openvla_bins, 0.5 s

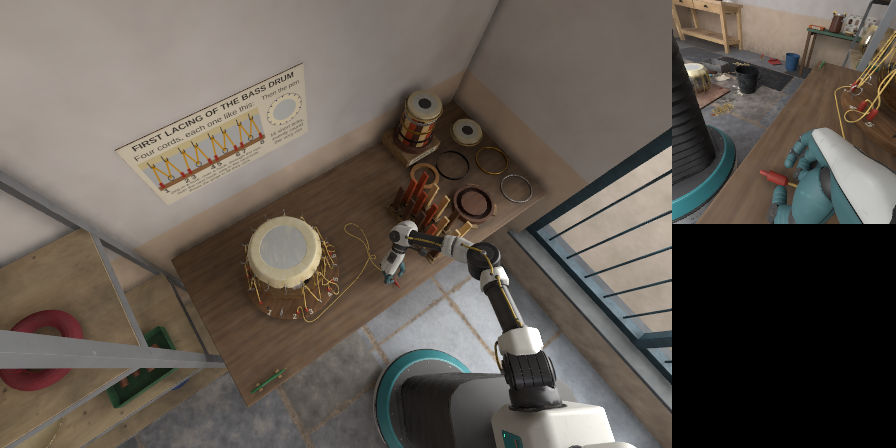R 245 224 1412, 26 67 69, -77 58 -27, 13, tips 18 27 107, 17 67 108, 7 44 74, -10 40 66, -21 39 60. Base. Camera 1405, 3 -38 -92

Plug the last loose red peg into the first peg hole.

125 135 134 128 129 130 36 128 128 128 128 128 128 128 128 128 128 128 128 128 128 128 128 128 128
